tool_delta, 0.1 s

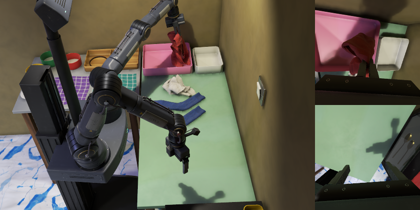R 17 1197 923, 0 100 -1, 52 -1 -86, 99. L 60 1160 1871, 18 98 0, 98 -18 3, 7. Base. Camera 1368, -4 68 73, 100 6 0

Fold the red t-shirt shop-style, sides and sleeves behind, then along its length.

R500500500500500500500 L503490521496500500499 B500500500
